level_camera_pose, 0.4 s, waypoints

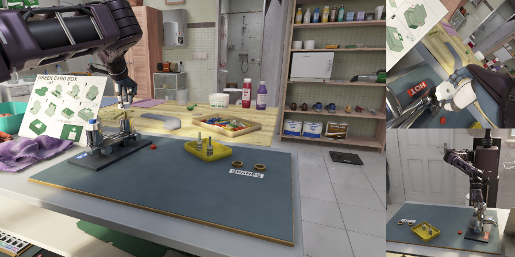R -253 174 872, 0 100 -1, 17 1 99, 37, tips 13 13 104, 20 63 105, 5 62 105, -9 35 48, -18 35 43. Base. Camera 1155, 0 30 95, 100 1 0
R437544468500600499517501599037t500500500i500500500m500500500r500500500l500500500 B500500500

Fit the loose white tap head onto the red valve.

R436545469500600500517500599022t502520496i499489498m500493498r500501499l501499501
